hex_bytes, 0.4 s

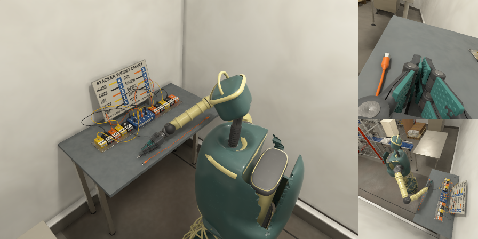R -220 1317 1279, -73 38 -57, -62 0 79, 3. Base. Camera 2212, 1 63 78, 100 -1 0

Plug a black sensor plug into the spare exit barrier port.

77780C839800800800FEF800800800
